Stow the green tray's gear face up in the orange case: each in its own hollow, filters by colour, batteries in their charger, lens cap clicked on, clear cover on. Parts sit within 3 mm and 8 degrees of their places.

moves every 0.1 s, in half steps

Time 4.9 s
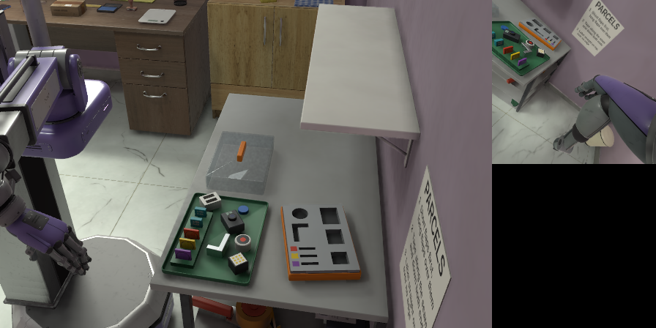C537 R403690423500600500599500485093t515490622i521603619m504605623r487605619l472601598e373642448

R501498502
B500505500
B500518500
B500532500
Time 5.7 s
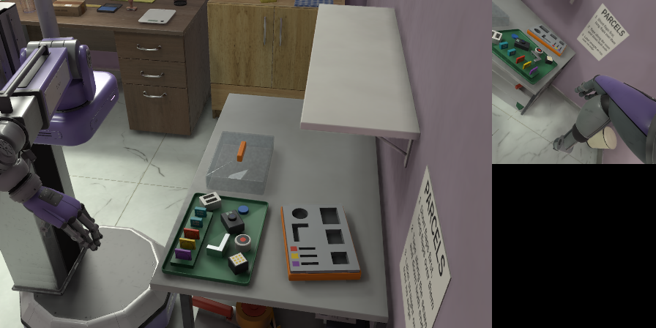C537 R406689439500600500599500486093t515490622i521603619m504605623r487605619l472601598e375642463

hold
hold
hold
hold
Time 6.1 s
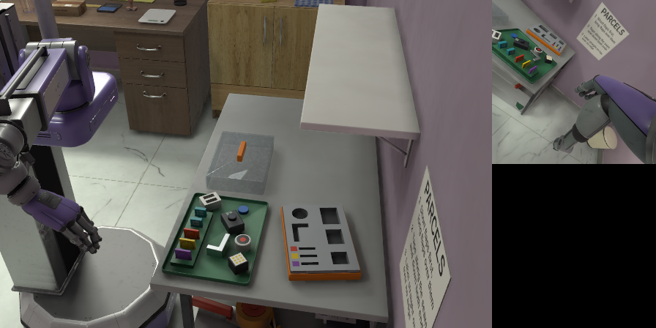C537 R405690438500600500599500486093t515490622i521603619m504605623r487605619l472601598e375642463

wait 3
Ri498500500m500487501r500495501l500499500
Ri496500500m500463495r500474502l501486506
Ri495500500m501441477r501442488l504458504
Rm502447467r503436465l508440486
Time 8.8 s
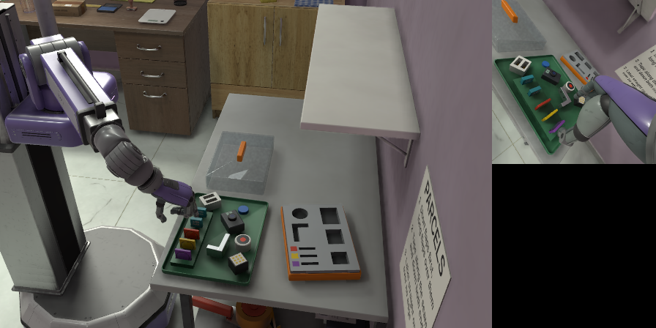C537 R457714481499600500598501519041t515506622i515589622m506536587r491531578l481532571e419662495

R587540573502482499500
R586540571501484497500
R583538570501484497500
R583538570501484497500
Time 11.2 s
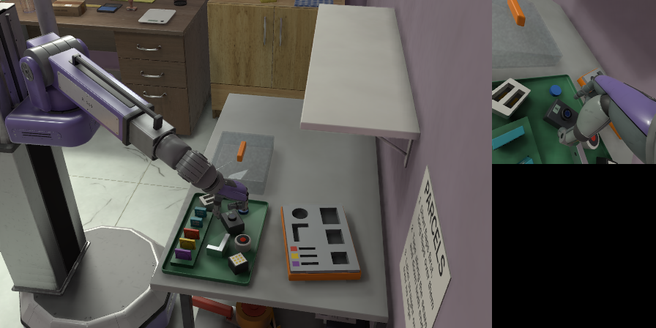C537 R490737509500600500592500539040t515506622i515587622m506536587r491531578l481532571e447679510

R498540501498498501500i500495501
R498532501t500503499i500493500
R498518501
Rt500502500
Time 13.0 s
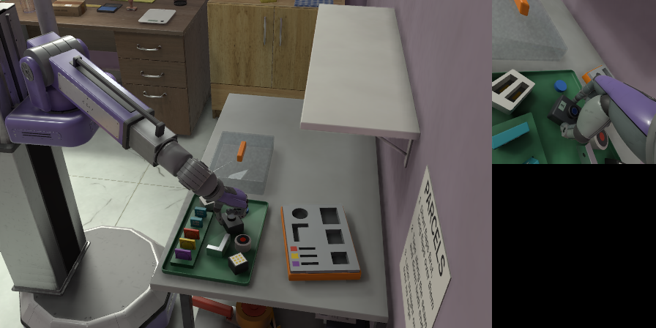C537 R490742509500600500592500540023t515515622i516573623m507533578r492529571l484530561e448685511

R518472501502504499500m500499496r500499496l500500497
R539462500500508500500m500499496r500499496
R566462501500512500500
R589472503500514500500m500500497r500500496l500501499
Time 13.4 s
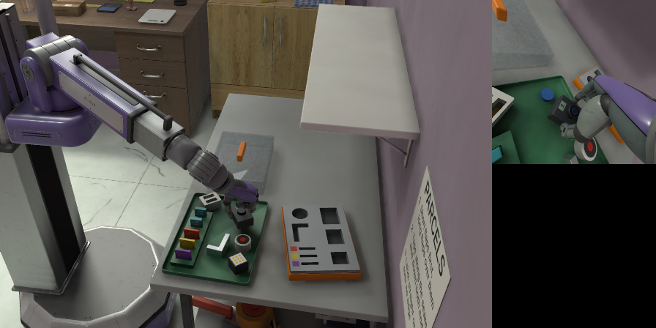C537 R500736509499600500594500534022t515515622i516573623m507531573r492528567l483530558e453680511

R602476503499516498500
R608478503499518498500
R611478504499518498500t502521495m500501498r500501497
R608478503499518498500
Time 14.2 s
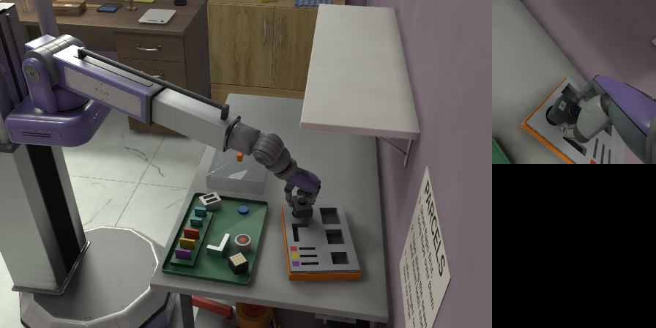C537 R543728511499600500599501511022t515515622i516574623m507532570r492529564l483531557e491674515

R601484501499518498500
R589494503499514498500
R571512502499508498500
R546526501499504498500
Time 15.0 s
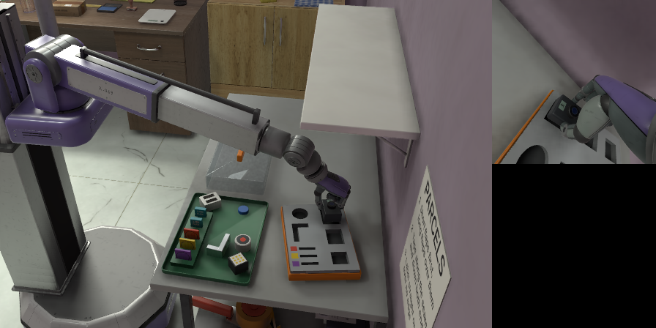C537 R561733511500600500600500502022t516515622i516574623m507532570r492529564l483531556e511679517

hold
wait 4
R497498499
R497502497502498499500
R498506496
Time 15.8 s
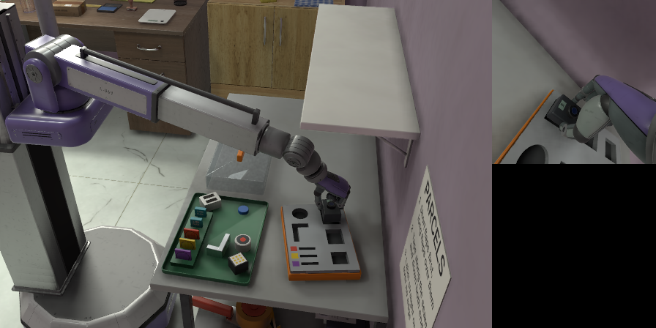C537 R561733511500600500600500503023t516515622i515573623m507532570r492529564l483531556e510679516

R499508498t500520496
R497508499
R497508499
R497510499
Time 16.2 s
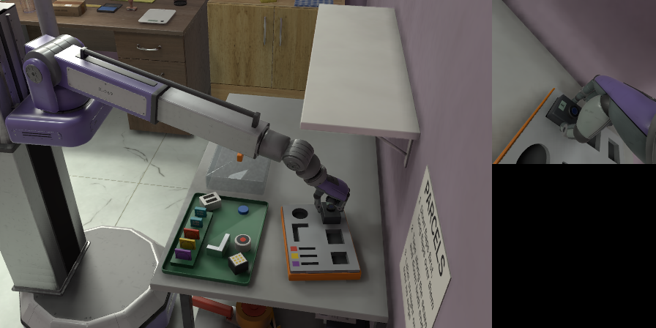C537 R561735511500600500600500503023t515515622i515573623m507532570r492529564l483531556e510681516

R500510500
R498510501
R498508501
R497506499
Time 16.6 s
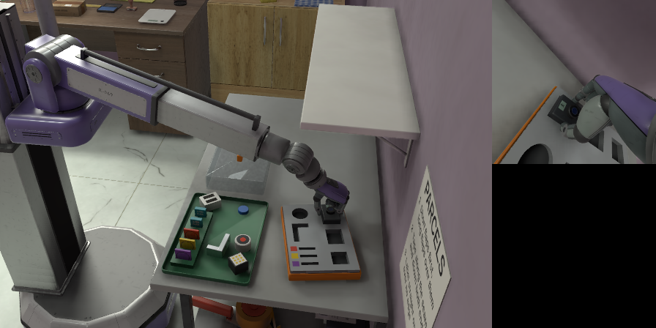C537 R561738511500600500600500503023t515515622i515573623m507532570r492529564l483531556e510683516

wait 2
Rt501518496i502481496
R498498501t501508499i501491499r500500499
Rt500499500i500501500r499500500
Rr499500500
Rt500499500r500500499
Rt500499500i500501500r500500499
R499496498t500498500i500501500
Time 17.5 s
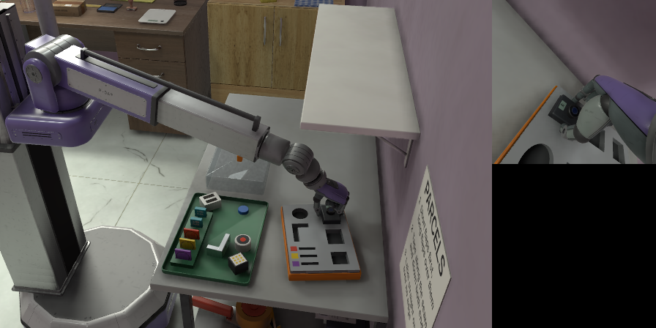C537 R561738511500600500600500503026t515513622i515576623m507532570r492529564l483531556e510683516

R499494498t500494500i500507500m500500503r500500502l500500502
R497478499t500492500i500510500m500502508r500501507l500500505
R496462500500498500500t500491500i500513499m500502511r500501506l500501510
R480456494500488500500t500491500i500512499m500502511l500500506
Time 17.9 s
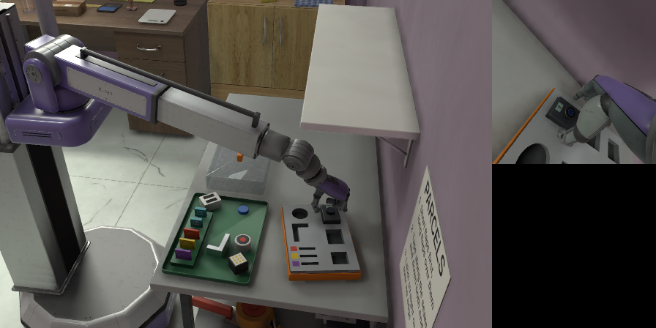C537 R561734511500600500600500504041t515504622i515588622m507534579r492530570l483531563e510681516

R459462487500478500500t500490500i500511498m499502508r499500505
R437478480500470500500i500509498m499502506r499500505l500500505
R425488478500464500500t500496500
R416496474500460500500m500501502r500501503
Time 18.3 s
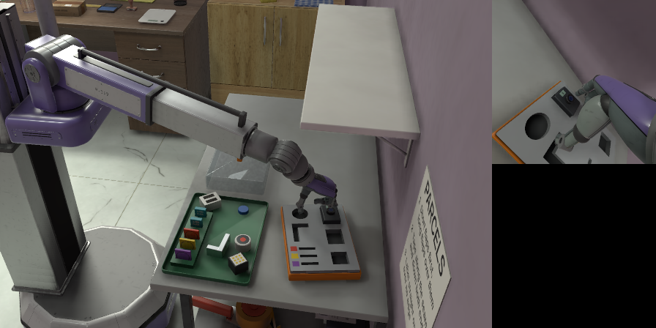C537 R549730507500600500597500525056t515496622i515598620m506536586r491530576l482531567e502676509

R414498474501460502500r500501502l500501502
R412500473501458502500l500501502
R414500473501458502500r500501501l500501502
R415502472503460501500l500501502
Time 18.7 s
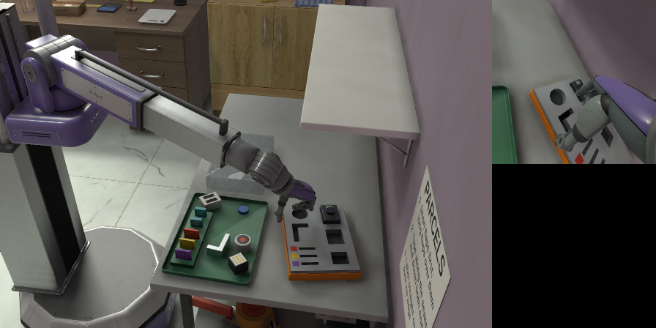C537 R532730502500600500586500551056t515496622i515598620m506536587r492531578l482532569e490676499

R414502473501460502500
R414502473501460502500
R414502473501460502500
R414502473501460502500
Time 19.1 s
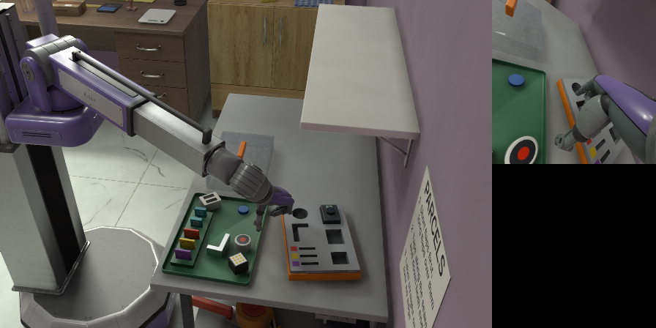C537 R517731497500600500572500569056t515496622i515598620m506536587r492531578l482532570e480677490

R414502473501458502500
R414502473501458502500
R414502473501460502500
R416502474501460502500
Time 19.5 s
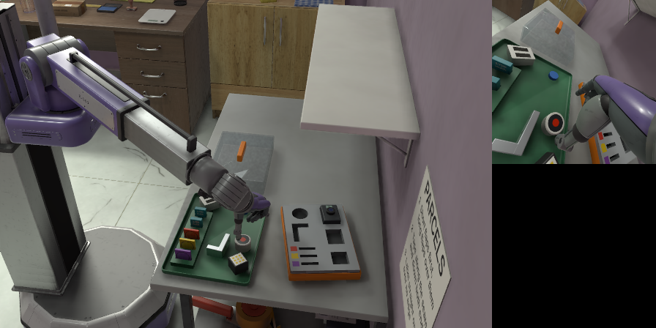C537 R499731491501600500548499588056t515496622i515598620m506536587r492531578l482532570e471677482

R419504475499464503500
R429510477499472503500
R437516480499482503500
R458522488
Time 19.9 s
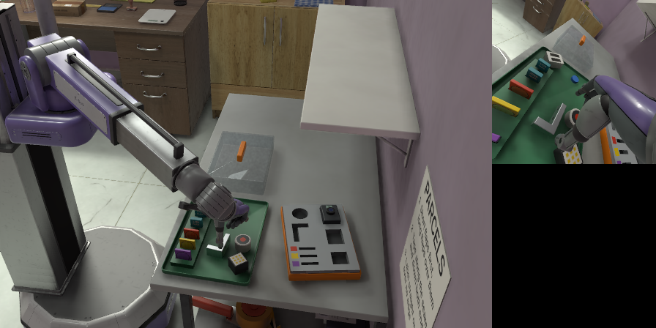C537 R485733487500600500532500595056t515496622i515598620m506536587r492531578l482532570e464679477

R477526493
R493518499
hold
hold
hold
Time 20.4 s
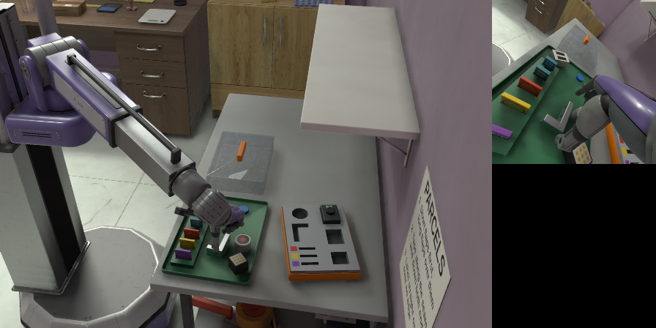C537 R484737486500600500532500595056t515496622i515598620m506536587r492531578l482532570e462682477

R500512500t500503500i500497501
R500524500t500504500i500495501
R498530501t500504500
R498522501t500504500i500496501
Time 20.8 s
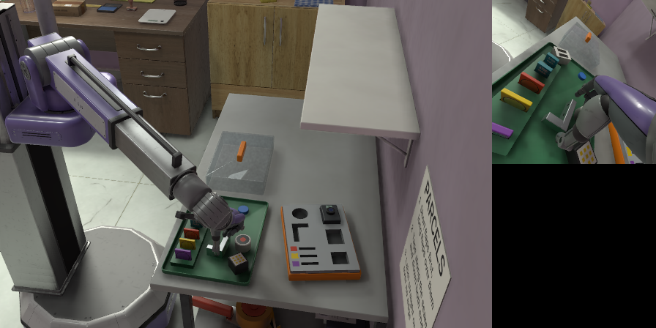C537 R484740486500600500532500595051t515499622i515594621m506536587r492531578l482532570e462685476

R498512501t500504500i500499500
Rt500504500
Rt500504500i500498501
Rt500504500i500501500
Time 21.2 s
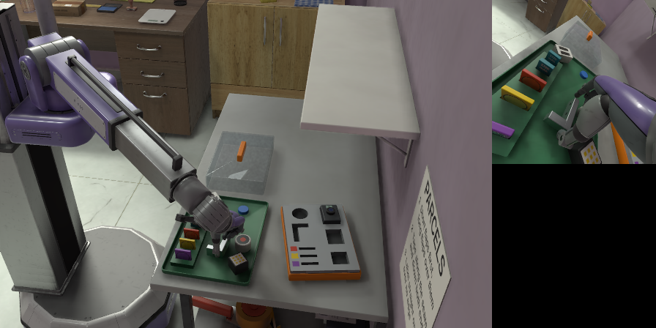C537 R484742486500600500532500595046t515503622i515592621m506536587r492531578l482532570e462686476

hold
Rt500503500i500498500
Ri500496501
Rt500502500
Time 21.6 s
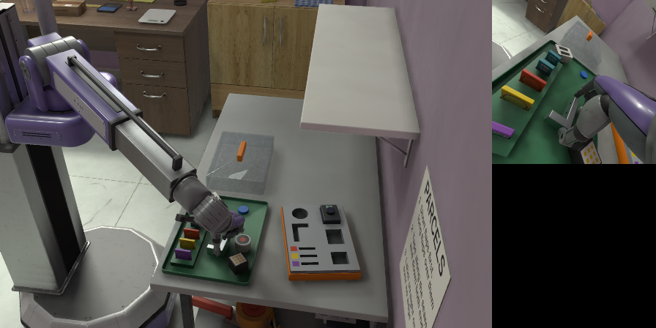C537 R484742486500600500532500595042t515506622i515591622m506536587r492531578l482532570e462686476

Rt500502500i500499500
Ri500497501
Rt500497500i500495501
Rt500501500i500497500
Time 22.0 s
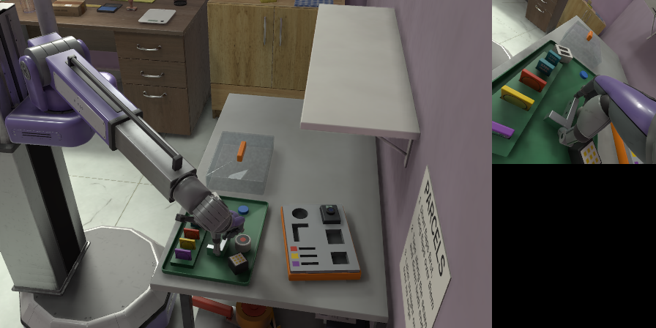C537 R484742486500600500532500595041t515506622i516589622m506536587r492531578l482532570e462686476

Rt500510500i500490501m500499497r500499497l501500498
Rt501521498i500484500m500498496r500499496l501499496
Rt501523497i501481500m500498496r500499496l502499496
Rt501524497i501479500m500498496r500499496l502499496
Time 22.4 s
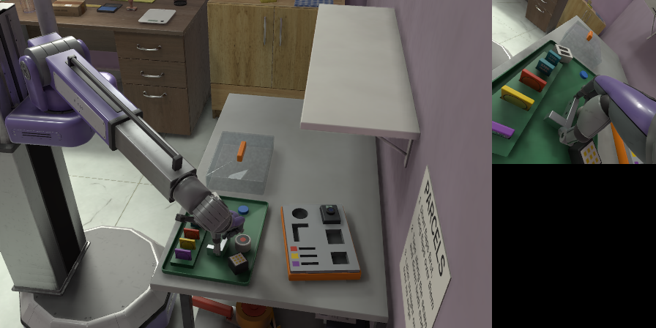C537 R484742486500600500532500595037t515508622i515586623m506534583r492531575l483531566e462686476

Rt502525496i502477499m501498496r500499496l502500496
Rm501499496r500499496l501499496
Rm500499496r500499496l501499496
Rt501523497m500499496r500499496l500499496
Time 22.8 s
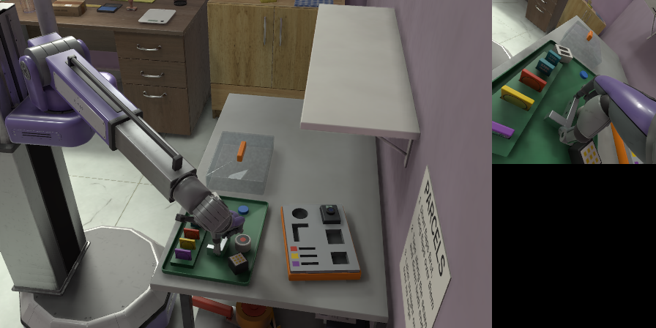C537 R484742486500600500532500595036t515509622i515586622m507533578r492529571l484530561e462686476

Rm500499496r500499496
Rm500499496r500499496
R500498500m500499496r500499496l500501499
R500488500500506500500
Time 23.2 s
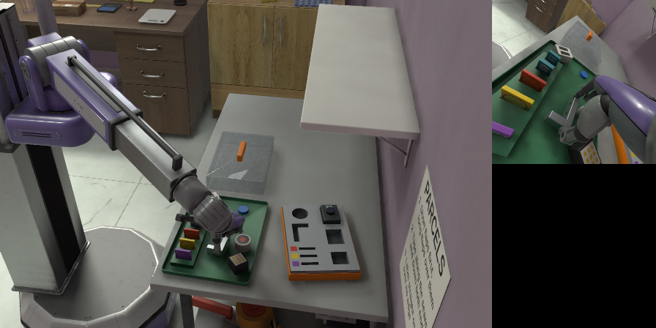C537 R484742486500600500532500595035t515508622i516586623m507532573r492528567l483530558e462686476

R500476500500514500500m500500497r500500497l500501499
R501468502500526500500
R501470502500532500500
R503470501500538500500t502524496m500501498r500501497
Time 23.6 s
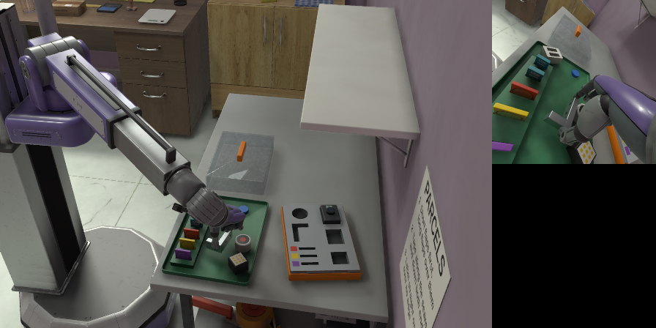C537 R484737486499600500545500589035t515508622i516586623m507532571r492528566l483531557e459682478

R505470502499540498500
R508472503499542498500
R511474504500542500500
R514476502500544500500
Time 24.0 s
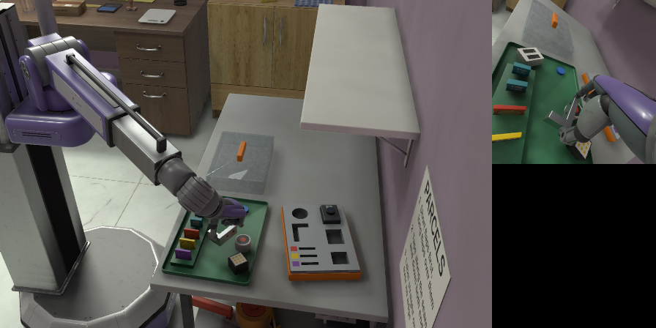C537 R486732487499600500571500571036t515508622i516586623m507532570r492529564l483531557e453677482

R519478503500542500500
R521480504499542498500
R522484506499542498500
R524486505499542498500
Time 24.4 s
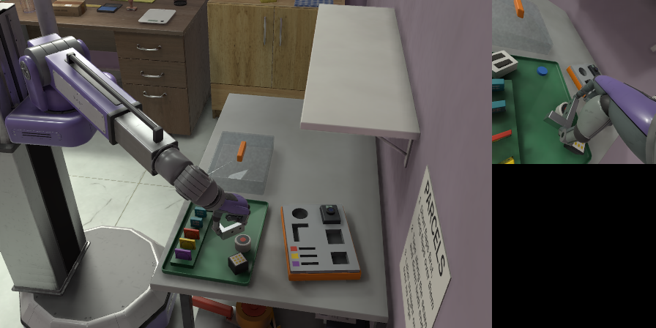C537 R491728487500600500588500547036t515508622i516586623m507532570r492529564l483531557e451674488

R524490505500542500500
R526492504500542500500
R527494506499542498500
R527494506499542498500
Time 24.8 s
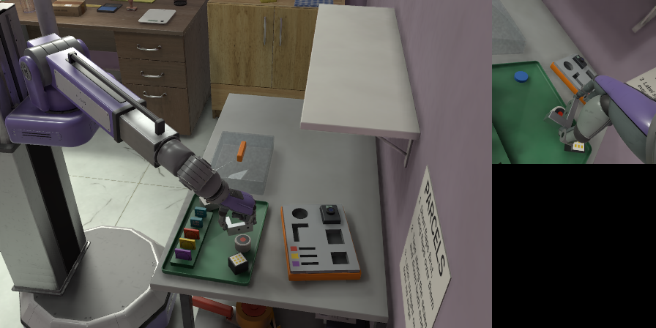C537 R495727488500600501597500524036t515508622i516586623m507532570r492529564l483531557e451673495

R527496506500542500500
R526498504500542500500
R527498506497540499500
R527498506497542499500
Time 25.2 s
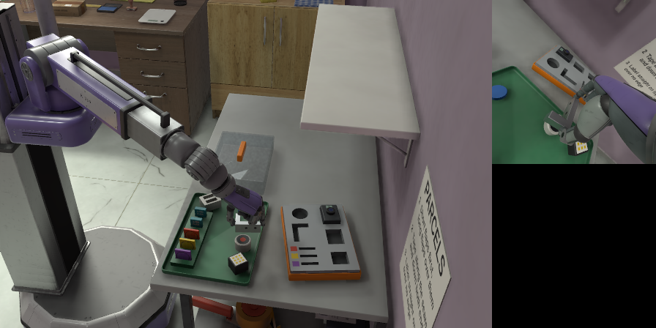C537 R501727489500600500600500492036t515508622i516586623m507532570r492529564l483531557e454673502

R527498506500542500500
R527500506500542500500
R527500506500542500500
R527498506499542498500
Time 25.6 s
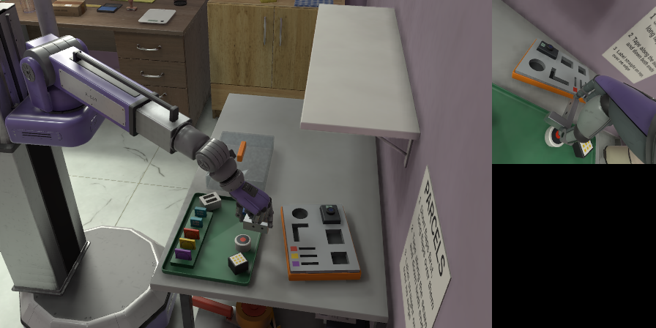C537 R507727490500600501593500464036t515508622i516586623m507532570r492529564l483531557e459673510

R527498506499542498500
R527498506498542501500
R526500504498542501500
R528498505500542500500
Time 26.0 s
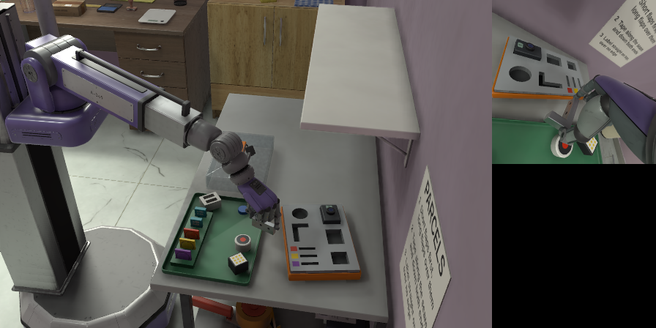C537 R512727491500600500579500439036t515508622i516586623m507532570r492529564l483531557e466673517

R527498506500542500500
R526498504500544500500
R527498506500544500500
R527500506500542500500
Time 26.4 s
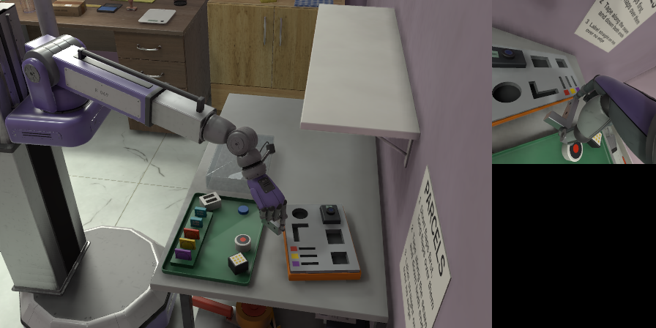C537 R518727492500600500558500419036t515508622i516586623m507532570r492529564l483531557e475673522

R528498505500542500500
R528498503500542500500
R526498504500542500500
R527500506500542500500
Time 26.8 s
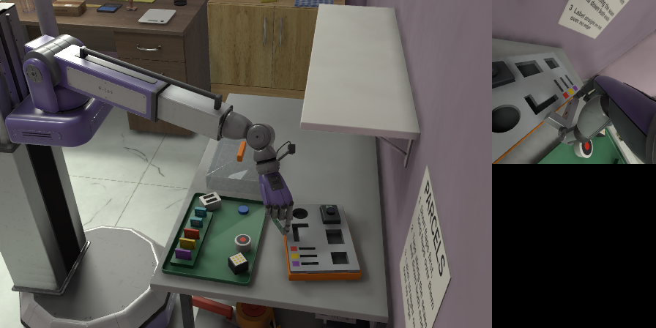C537 R523728492500600500536500407036t515508622i516586623m507532570r492529564l483531557e486674527

R526500504500542500500
R526500504500542500500
R526500504498538501500
R533506505500530500500
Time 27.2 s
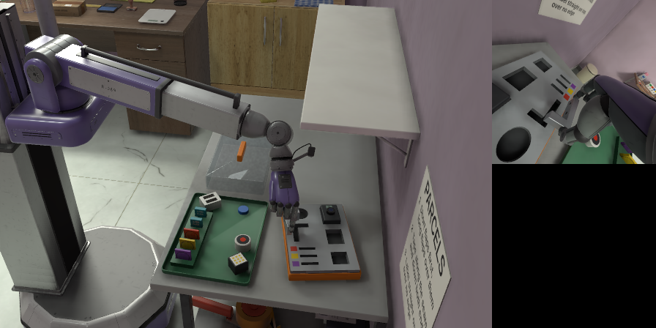C537 R529728493500600500507500400036t515508622i516586623m507532570r492529564l483531557e499674529

R537512505500520500500
R530520504
R517524504
R505518502
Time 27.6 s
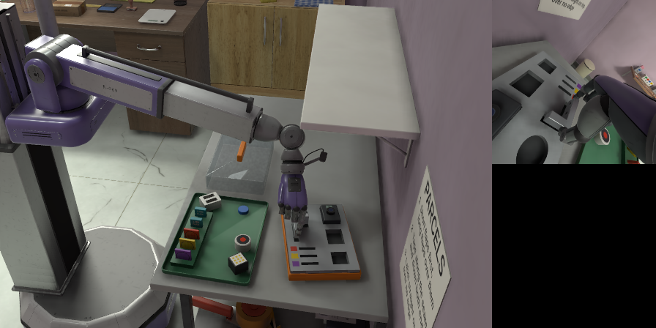C537 R534733494500600500500500400036t515508622i516586623m507532570r492529564l483531557e507678530

hold
hold
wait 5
R499500498500502500500
R499504498
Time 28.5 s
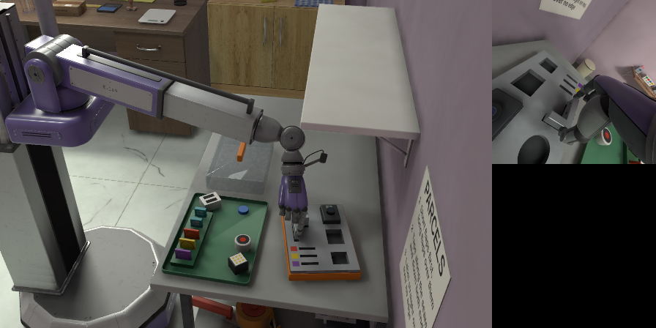C537 R535733494500600500500500400036t515508622i516586623m507532570r492529564l483531557e507679530

R499508498
R497510499
R497510499
R497510499
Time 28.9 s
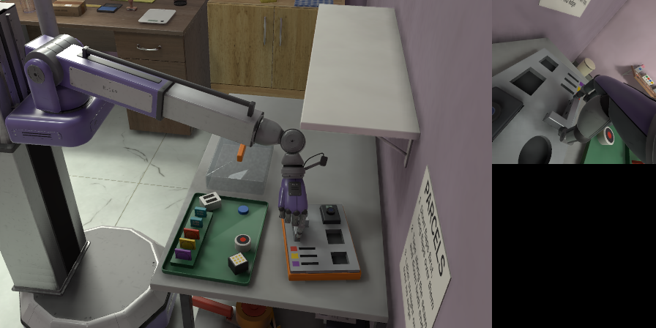C537 R535736494500600500499500400036t515508622i516586623m507532570r492529564l483531557e508681530

R498508501
R498510501
R498510501
hold
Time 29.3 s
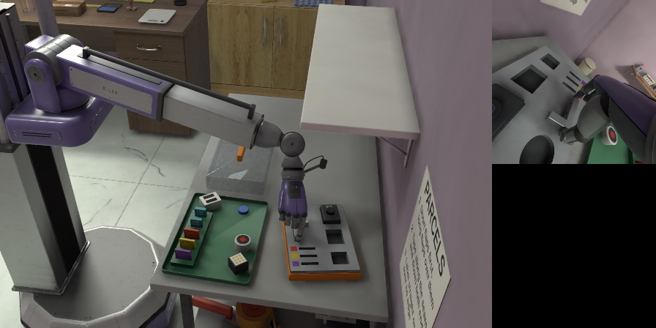C537 R535738494500600500499500400036t515508622i516586623m507532570r492529564l483531557e508683530

R497502499
hold
hold
R498496501t502521497i500480500
Rt501510500i500491501r500500499
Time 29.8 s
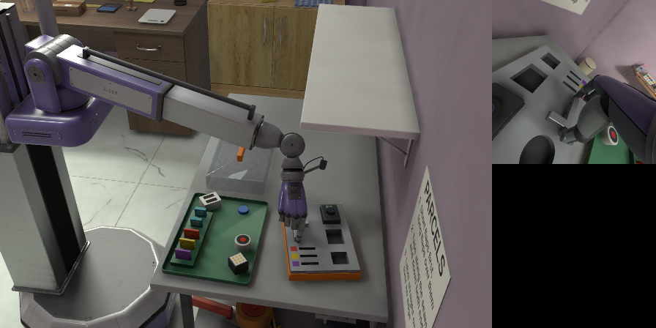C537 R535738494500600500499500400036t515508622i515587622m507532570r492529564l483531557e508683530

Rt500499500i501500500r500500501
Ri501500500r499500500
Ri501501500r500500499
Rt499500500r500500499
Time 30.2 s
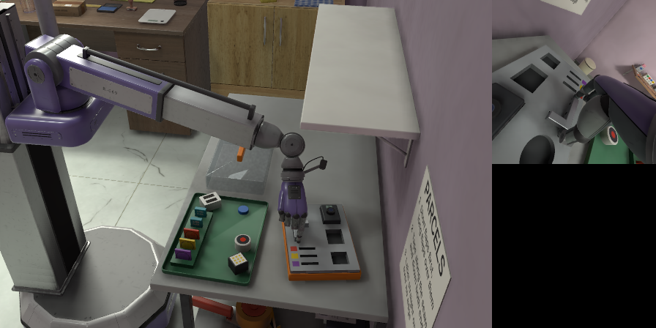C537 R535738494500600500499500400039t515506622i516588622m507532570r492529565l483531557e508683530

Rt500499500i500502500
R497494499t500495500i500505499m500500503r500500502l500500502
R497482499499498498500t500493500i500508498m500502508r499500503
R492468497499494498500t500495500i500504499m500502509r499501509l500500508
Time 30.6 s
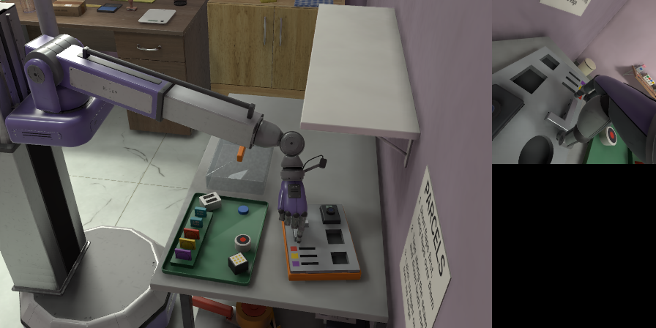C537 R534736494500600500500500400048t515501622i516594621m507533574r492529567l483531559e507682530

R476466495500486500500t500498500m500502509l500500508
R458472490500476500500t500501500m500502508l500501509
R441480485500468500500t500502500i499499500m499502507r500501503
R430486480500462500500m499502506r500501503l500502505
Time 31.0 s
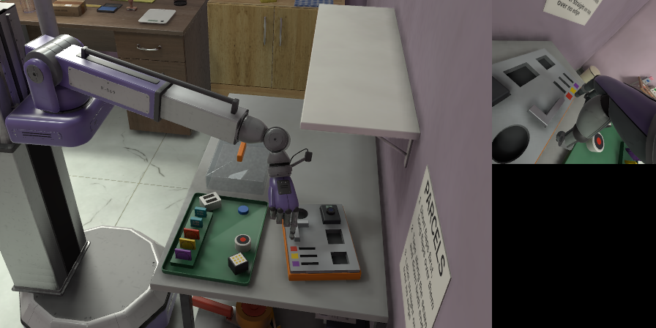C537 R528732492500600500514500401049t515500622i516594621m507535583r492530575l482531567e497678528

R427490482500460500500l500501502
R424494481500460500500r500501502l500501502
R424494481500462500500l500500502
R424494481500462500500
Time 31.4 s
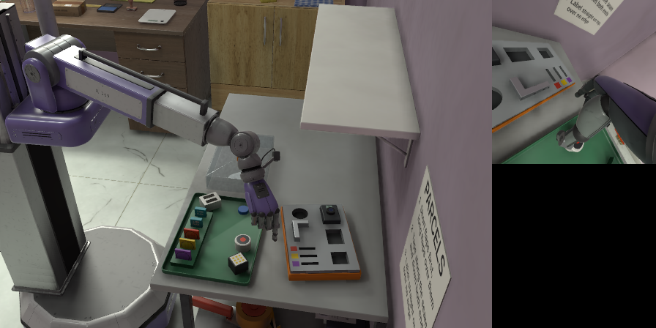C537 R512731488500600500543500410048t515501622i515594621m506537587r492531578l482532570e477676524

R424494481502460499500
R426494480502460499500
R426494480500460500500
R424496481500460500500
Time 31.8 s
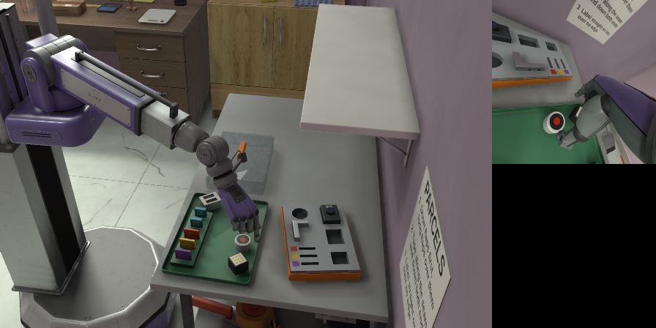C537 R497730484500600500566500425048t515501622i515594621m506537587r492532578l482532570e458675518

R425496483500460500500
R424496481500460500500
R427494482500460500500
R426494480500460500500
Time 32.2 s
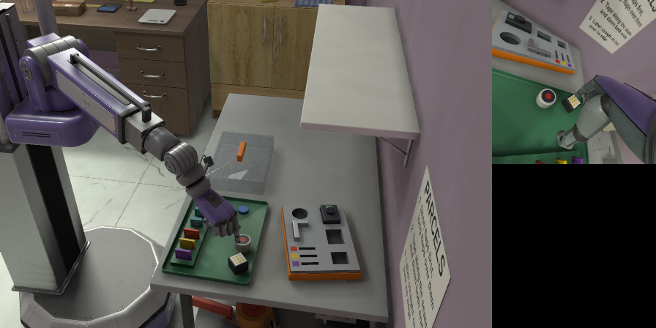C537 R484729481501600500581500442048t515501622i515594621m506537587r492532578l482532570e441674511

R426494480500460500500
R424496481500460500500
R427496482500460500500
R431498482501462502500
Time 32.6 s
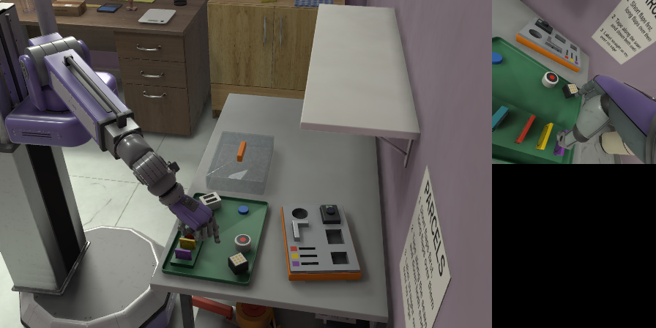C537 R468728477501600500595499469048t515502622i515594621m506537587r492532578l482532570e426674503

R436504484499472503500
R443510486499484503500
R461520491
R481524495
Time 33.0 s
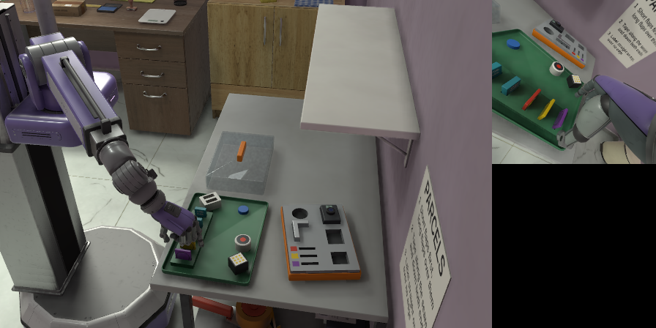C537 R459731475500600500598500479048t515502622i515594621m506537587r492532578l482532570e417675498

R493518499500500500500
hold
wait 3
R500500500
hold
